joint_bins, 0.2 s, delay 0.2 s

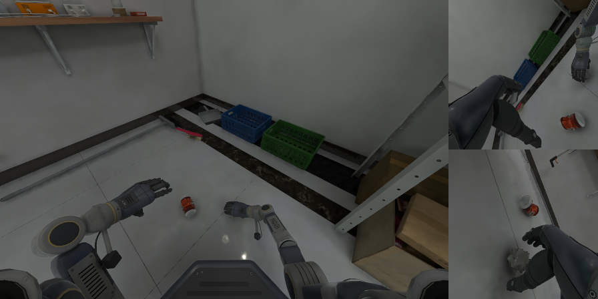R joints 3 21 -9 35 74 -46 -134, 512 -59 36, 41 15 -90, 10 97 21, 85, tips 15 -3 125, 21 97 126, 4 97 125, -12 98 122, -28 99 105. L joints 33 -1 8 133 55 -97 -67, 379 240 412, 47 0 -88, -63 71 -33, 96, tips 15 12 123, 21 -106 124, 4 -106 125, -13 -107 122, -28 -104 102. Torso joints 25. Base. Head 0 42. Camera 115 0 893, 74 0 -67, 0 -100 0

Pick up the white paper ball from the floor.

128 129 128 126 129 128 126 227 128 128 128 128 128 128 128 128 128 128 128 128 128 128 128 128 128 128 128 128 128 128 255 128 128 128 128 128 128 128 128 128 128 128 128 128 128 128 128 128 128 128 128 128
